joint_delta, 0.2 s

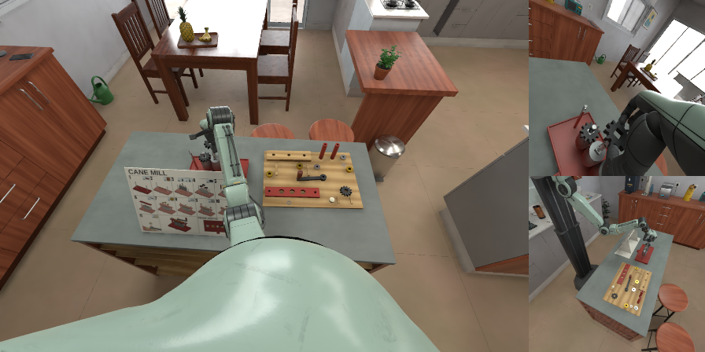R joints -26 34 79 10 -77 -9, 686 360 209, -4 5 -100, 79 61 0, 27, tips 22 24 131, 22 88 132, 8 54 76, -14 52 68. Torso joints 802. Base. Head 11 56. Camera 100 15 910, 55 11 -83, 19 -98 0

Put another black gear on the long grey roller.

R501496499501507500485t502524492i504479491m500499501r500499500 B500500500
